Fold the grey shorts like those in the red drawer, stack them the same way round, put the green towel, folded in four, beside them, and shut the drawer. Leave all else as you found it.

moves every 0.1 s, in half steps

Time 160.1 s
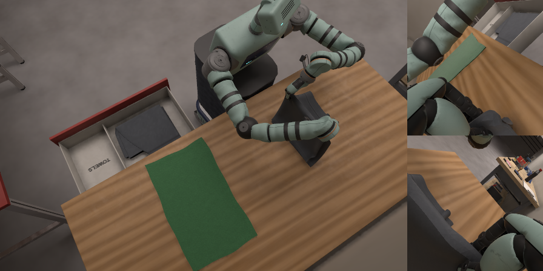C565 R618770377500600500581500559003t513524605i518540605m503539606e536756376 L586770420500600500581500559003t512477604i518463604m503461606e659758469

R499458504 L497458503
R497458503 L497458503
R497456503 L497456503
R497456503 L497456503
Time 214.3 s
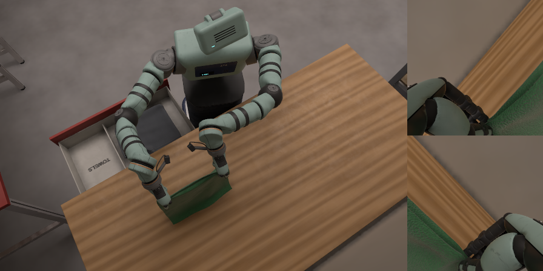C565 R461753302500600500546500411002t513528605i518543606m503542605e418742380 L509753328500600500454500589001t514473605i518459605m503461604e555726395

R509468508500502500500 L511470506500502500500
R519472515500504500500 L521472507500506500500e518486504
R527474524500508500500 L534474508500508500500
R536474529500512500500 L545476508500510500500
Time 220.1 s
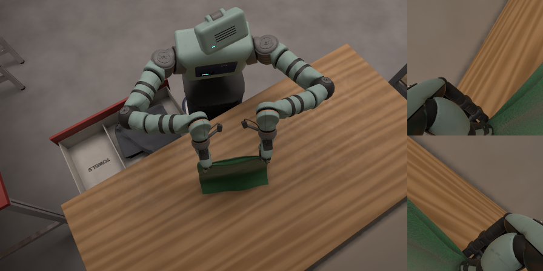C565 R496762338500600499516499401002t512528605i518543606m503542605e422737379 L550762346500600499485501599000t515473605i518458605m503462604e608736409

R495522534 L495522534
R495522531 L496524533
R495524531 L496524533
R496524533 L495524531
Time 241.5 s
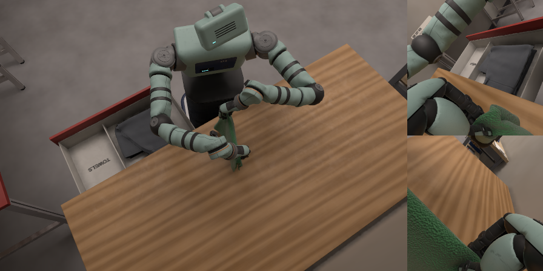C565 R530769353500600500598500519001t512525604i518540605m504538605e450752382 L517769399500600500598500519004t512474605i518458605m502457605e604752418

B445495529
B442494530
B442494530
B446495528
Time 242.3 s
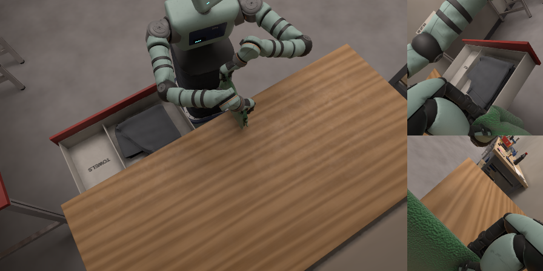C565 R537768401500600499594500534001t513525604i518540605m504538605e455752416 L517768444500600500594500533004t511474605i518458605m502457605e601753474

B493495505
B485489510
B475481516
B466474522
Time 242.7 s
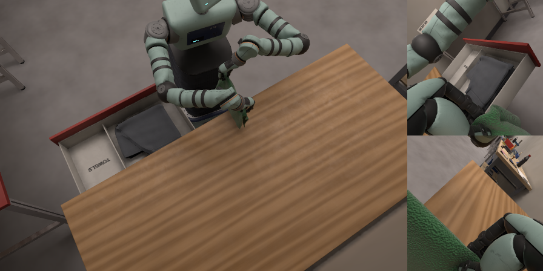C565 R536769405499600500593501537001t513525604i518540605m504537605e451752420 L515769448499600501593501536004t511474605i518458605m502457605e596752483

B459468527
B455464530
B453463531
B454464531
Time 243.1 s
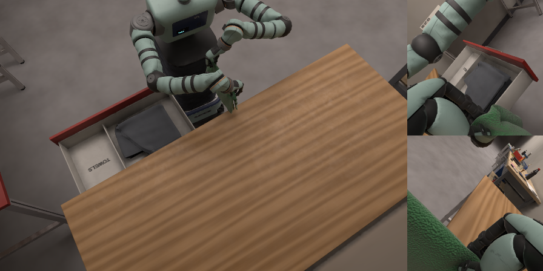C565 R525768424500600500589500545001t513525604i518540605m504537605e441752430 L500768465500600500590500544004t511474605i518458605m502457605e580753506

Li496525485 B458467528
B463472524
B471478519
B481485513
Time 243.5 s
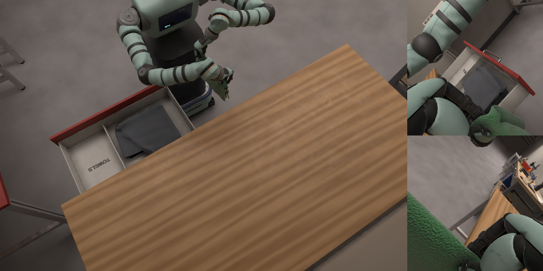C565 R516768438500600500586500551001t513525604i518540605m504537605e432752439 L488768477500600500586500551004t510474605i518458605m502457605e564753525

Lm502513493
B499496501
B500492500
B500486500
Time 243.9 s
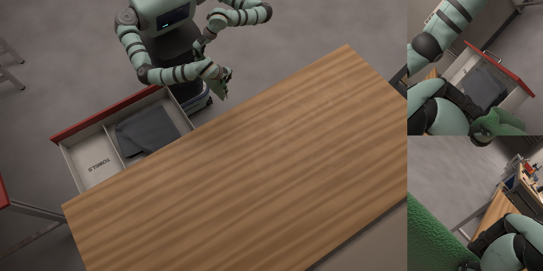C565 R515769439499600500585501553001t513525604i518540605m504537605e430752439 L486769477499600500585501552004t510474605i518458605m503457605e561753526

B500479499
B500473500
B500467500
B500461500
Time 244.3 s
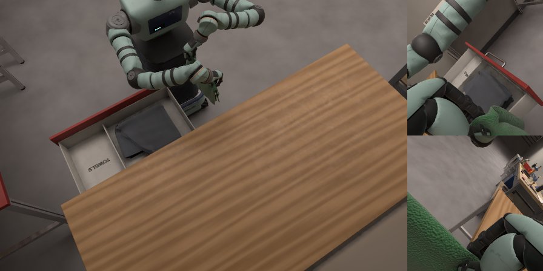C565 R503768433500600500585500552001t513525604i518540605m504537605e419752432 L475768472500600500585500552004t510474605i518458605m503457605e550753520

R497498500 B500456500
B500451500
B500446500
B500442500
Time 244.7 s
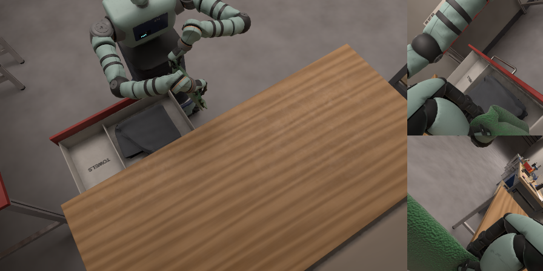C565 R485768422500600500585500553001t513525604i518540605m504537605e400752421 L457768461500600500585500552004t510474605i518458605m503457605e532753509

B500439499
B500436499
B500433500
B500432500
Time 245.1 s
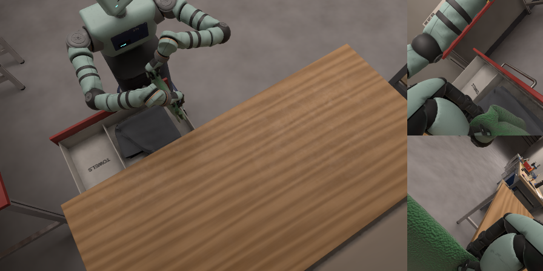C565 R460768407500600500585500552001t513525604i518540605m504537605e376752406 L432768446500600500585500552004t510474605i518458605m503457605e508753494

B500430500
B500429500
B499429500
B499429500
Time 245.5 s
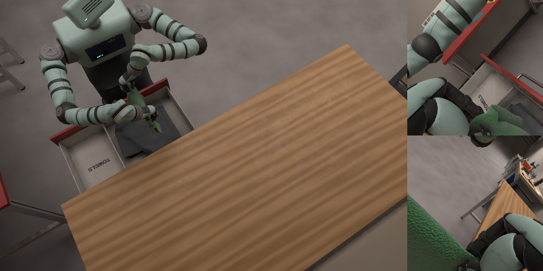C565 R433768391500600500585500552001t513525604i518540605m504537605e349752390 L405769429500600500585500552004t510474605i518458605m503457605e481753477

B500431500
B500433499
L501498501 B500434499
B500436500
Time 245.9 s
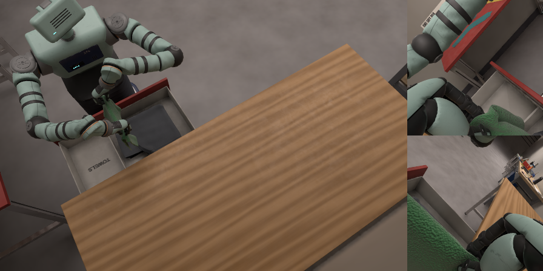C565 R407768375500600500585500552001t513525604i518540605m504537605e323752374 L378769413500600500586500552004t510474605i518458605m503457605e454753461

B500440500
B500444500
B500448500
B500453500
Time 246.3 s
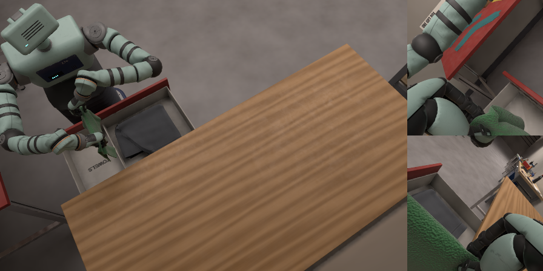C565 R385768361500600500585500552001t513525604i518540605m504537605e301752361 L356768400500600500586500552004t510474605i518458605m503457605e433753448

B500458500
B500463500
B500469500
B499475500
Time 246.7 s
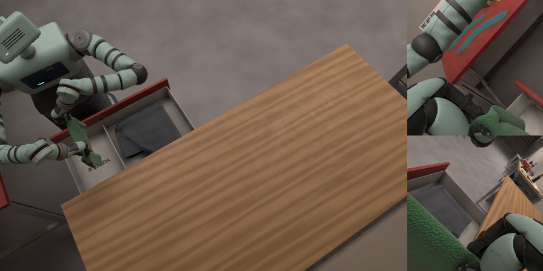C565 R370768352500600500585500552001t513525604i518540605m504537605e286752352 L342768391500600500586500552004t510474605i518458605m503457605e418753439

B499481500
B500487500
B500493500
hold
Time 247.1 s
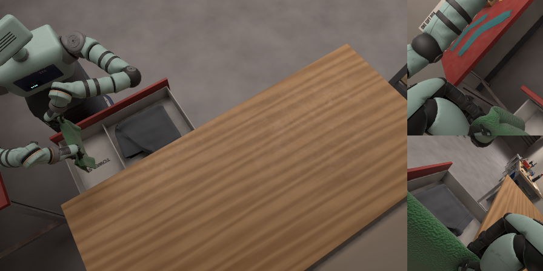C565 R365768349500600500585500552001t513525604i518540605m504537605e281752349 L336768388500600500586500552004t510474605i518459605m503457605e413753436

hold
hold
hold
hold
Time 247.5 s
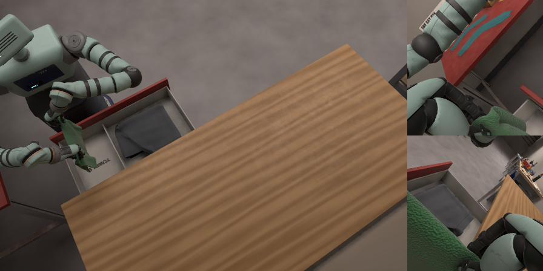C565 R365768350500600500585500552001t513525604i518540605m504537605e281752349 L337768388500600500586500552004t510474605i518458605m503457605e413753436

hold
hold
hold
hold
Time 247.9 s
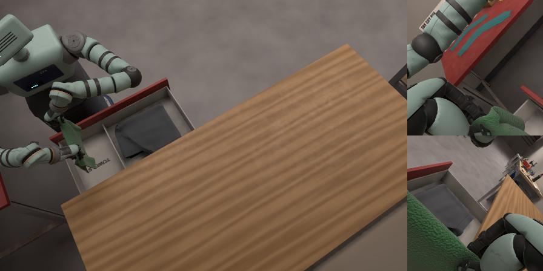C565 R365768350500600500585500552001t513525604i518540605m504537605e281752349 L337768388500600500586500552004t510474605i518458605m503457605e413753436

hold
hold
hold
hold
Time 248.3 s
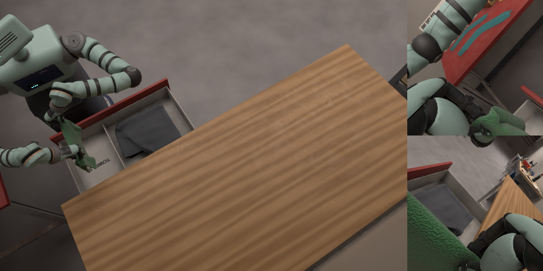C565 R365768350500600500585500552001t513525604i518540605m504537605e281752349 L337768388500600500586500552004t510474605i518458605m503457605e413753436

hold
hold
hold
hold
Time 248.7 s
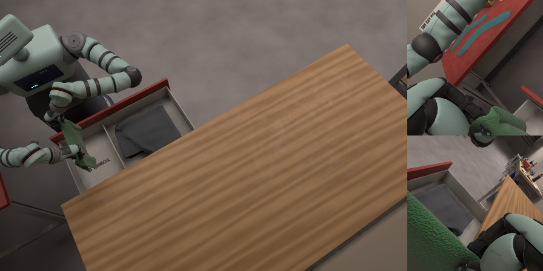C565 R365768350500600500585500552001t513525604i518540605m504537605e281752349 L337768388500600500586500552004t510474605i518458605m503457605e413753436

hold
hold
hold
hold
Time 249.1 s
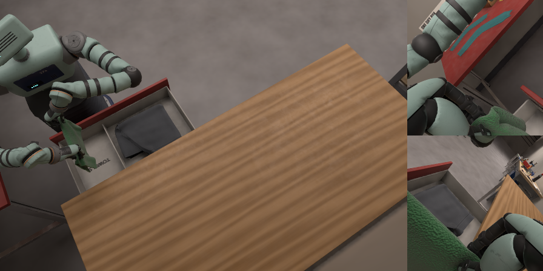C565 R365768350500600500585500552001t513525604i518540605m504537605e281752349 L337768388500600500586500552004t510474605i518458605m503457605e413753436

hold
Le503492503
Le510464513
Le511442520
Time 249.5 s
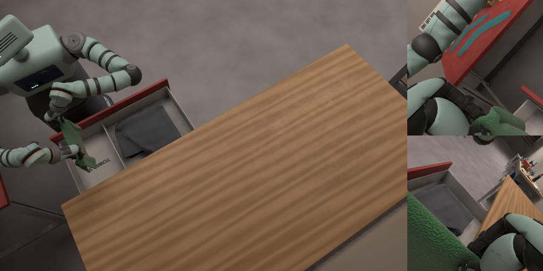C565 R365768350500600500585500552001t513525604i518540605m504537605e281753349 L337769388500600500586500552004t510474605i518459605m503457605e414749438

Le509434523
Le504436521
Le500446517
hold
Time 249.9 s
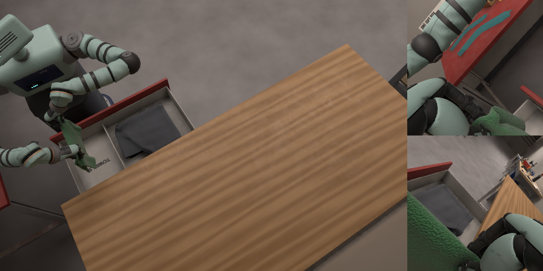C565 R365768350500600500585500552001t513525604i518540605m504537605e281752349 L337768388500600500586500552004t510474605i518459605m503457605e415734442

hold
hold
hold
R494504500 L494506500
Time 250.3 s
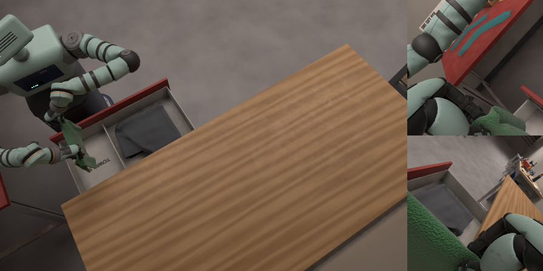C565 R365769350500600500585500552001t513525604i518540605m504537605e281752349 L337769388500600500586500552004t510474605i518459605m503457605e415733443

R490514496 L491514497
R487522493 L487522493
R484530490 L484530490501500501500
R480540489497500500500 L483540489
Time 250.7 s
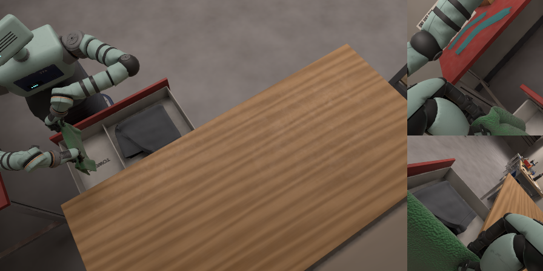C565 R362775348500600499585500552001t513525604i518540605m504537605e278756348 L334775386499600501586500552004t510474605i518459605m503457605e414737440

R479546487 L482546487501498501500
R479546487497500500500 L480546489501498501500
R479546487494500500500 L480546489501500501500
R480546489 L482546487500500503500
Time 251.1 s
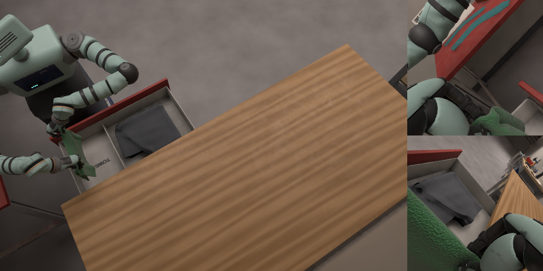C565 R358787344500600496585502552001t513525604i518540605m504537605e273764347 L330787383498600502585501552004t510474605i518458605m503457605e412744435

R480546489496500501500 L483546489499500504500
R482544490494500500500 L483546492499500504500
R482544493494498500500 L483546492499498504500
R482546493493500501500 L483546492499498507500
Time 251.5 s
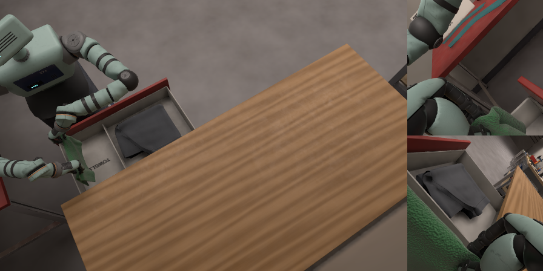C565 R354798342500600492585504552001t513525604i518540605m504537605e268771348 L326798380494600502585504553004t510474605i518458605m503457606e410753432

R484546493490502504500 L484546493497500509500
R484544493487500507500 L486544494497500511500i496525485
R486544494487500510500 L487544493497498514500
R486542494487502510500 L486542494494498514500
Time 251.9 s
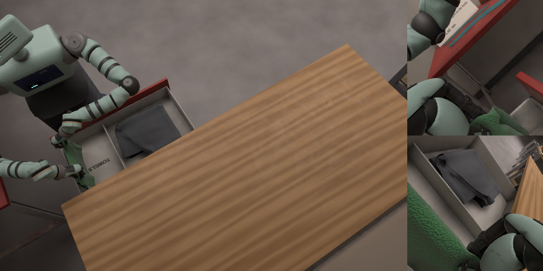C565 R351808339494598483585513551001t513525604i518540605m504537605e265775349 L323808378485599500584513553004t510474605i518458605m503456606e408764432

R484540496487502510500 L486540494494498514500
R483536494487502510500 L484538493494498514500
R484536493486502511500 L484536493494498514500t508460479
R489532494487502510500 L489532494496498513500
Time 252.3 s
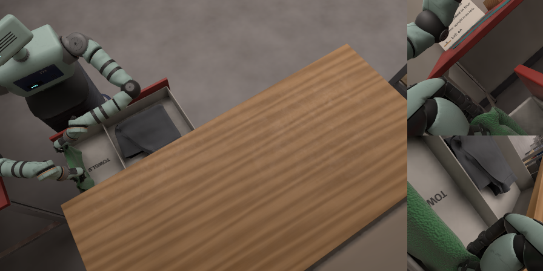C565 R347818337486596474584525548001t513525604i518540605m504537605e264778349 L319817376474597496581524553003t510473605i518457606m503456606e406776435

R493528499490502507500 L494528497496498510500
R503522506492502506500 L501524504497500509500i496527484m501515491
R511518511493500501500 L510520510
R517512514 L517514514500500503500
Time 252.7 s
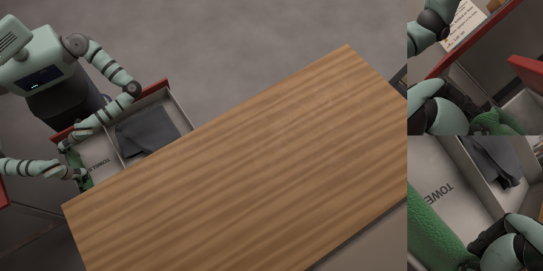C565 R348823338484594469584530546001t513525604i518540605m504537605e265780350 L321823377470595495580528553003t510472605i518457606m504456606e406782439

R519510515497500500500 L519510515
R521508515499500499500 L521508515503500500500
R523504517499500496500 L524506515
R524504518500500494500 L524506518503500497500
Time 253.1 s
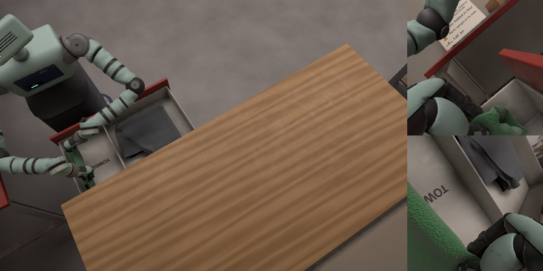C565 R353825342485594468584529545001t513525604i518540605m504537605e269782352 L326825380470595496580528553003t510472605i518457606m504456606e409783444

R524506518500498494500 L524506518504500496500
R523510517501498493500 L523510517506502494500
R521514515504498490500 L521514515507502490500
R520518514507498487500 L519518515508502489500
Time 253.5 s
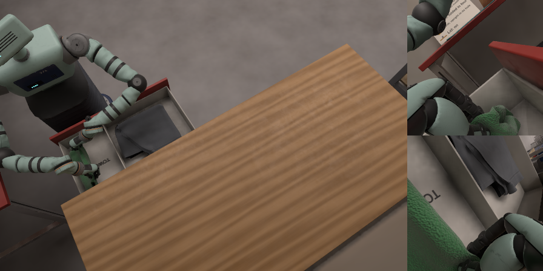C565 R359829345491595471585522547001t513525604i518540605m504537605e272784355 L332829383475597501582520554003t510473605i518457606m504456606e411781446

R519520515508498486500 L519520515510502484500
R520520514508496483500 L520520514511502483500
R520522514508496483500 L520520514511504483500
R518520513508496486500 L517520514508504483500
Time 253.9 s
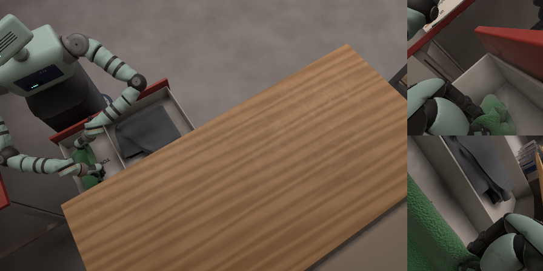C565 R364834348503597477586509551001t513525604i518540605m504537605e273790358 L337834387487599509585506553003t510473605i518458605m504456606e412778445

R517520514507496487500 L517520514508502483500
R517520514507498487500 L518520513510502484500t508459478
R517520514506498489500 L518520513508502486500
R517518514506496489500 L517520514508502486500
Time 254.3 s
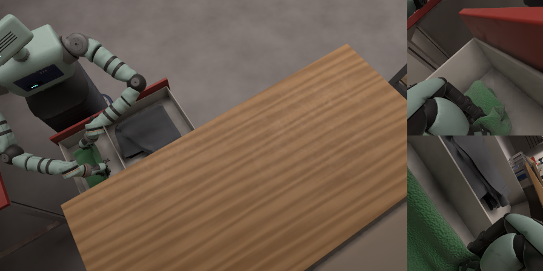C565 R369840351512598483585499553001t514526604i518540605m504537605e274794362 L341840390499599515585493552003t510474605i518459605m504457606e412777444

R517520514507498490500 L517520514508502486500
R518520513507498490500 L516520513508502486500
R517518511504498490500 L516520513508502486500
R514516511503498491500 L514516511508502489500
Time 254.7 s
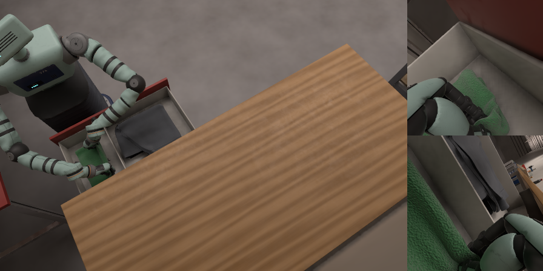C565 R373845354519597488584490554000t514526604i518541605m504537605e277797365 L346845392509597522585481549003t510475605i518459605m504458605e411776442

R511514511503498494500 L511514508506502491500
R507510507503500494500 L507510507504502493500
R504506507501500496500 L506506506503502494500
L503502503
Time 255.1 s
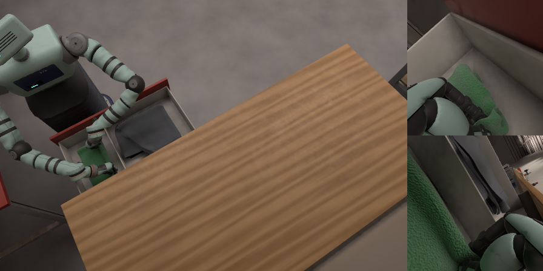C565 R375847355523597490583487554000t513526604i518540605m503538605e279799368 L348847393513596524585476548003t510475605i518460605m504458605e411776441

L500500503
R500500500
hold
hold
hold
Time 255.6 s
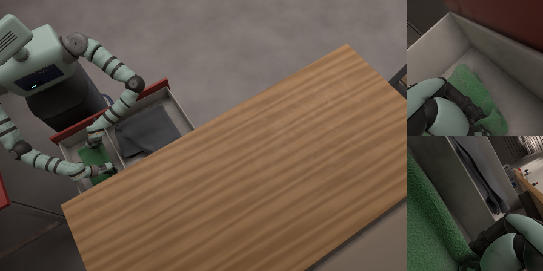C565 R376847355523597490583487554000t513526604i518540605m503538605e279799368 L348847394513596524585476548003t510475605i518460605m504458605e411776441

R501498501503498494500 L507500507
R503498503506498489500 L514500511499498501500
R504500504506498489500 L516500510497498503500
R504500504506498491500 L514500511499500504500
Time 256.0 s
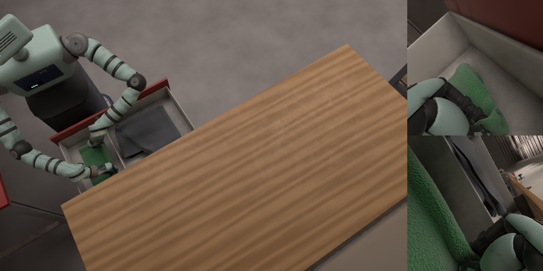C565 R377847356528596493581480555000t513526604i518541605m503538605e279800369 L350847395512597523584478549003t510475605i518460605m504458605e413776444

R501500504503498494500 L510500510
R500500503501498496500 L507500507
hold
R499500501501500499500
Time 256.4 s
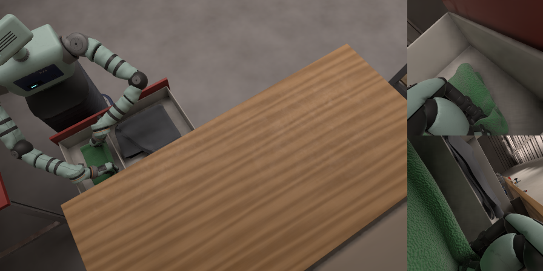C565 R377847356531595495580477555000t513526604i518541605m503538605e279801370 L352847396511597523585479548003t510475605i518460605m504458605e414775446

hold
hold
Rt503532484i497480488m501491493 Lt507461480i497521487m500510494
Rt501518493i499494496m500502497 Lt505477491i499505497m500500498
Rt499500500i500511500m500515501 Lt503497498i500488500m499488500
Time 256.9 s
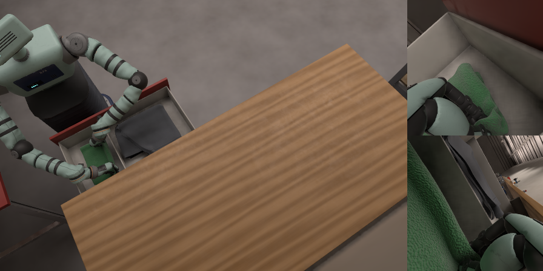C565 R377847356531595495580476555001t514527603i518542605m503540605e279801370 L352847396511597523585479548004t510475605i518459605m505457604e414775446

Rt499493501i500517501m500517500 Lt502505499i500483501m499484501
Rt499491502i499515499m500516500 Lt503507499i499483499m499484501
Rt499490501i499512498m500511499 Lt503507499i499485499m499486501
Rt499491501i499504499m500504500 Lt501503500i499488499m499489501
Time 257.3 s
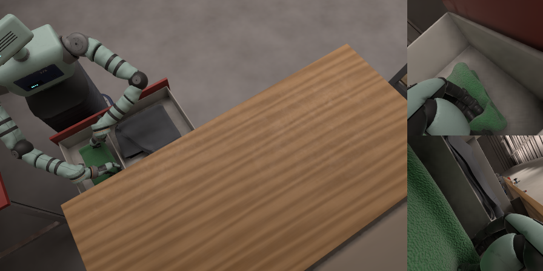C565 R377847356531595495580476555023t513523604i518560605m503558605e279801370 L352847396511597523585479548024t513480604i517443604m504443604e414775446

Rt500492500i500499500 Li500491500m499491502
R497496500 L499498501t499497500
R499492501t500499500i500502500m500501500 L499494501t500489498i500504501m500501501
R500486500t501507500i500499500m500499500 L499490501t501479494i500512499m501506499
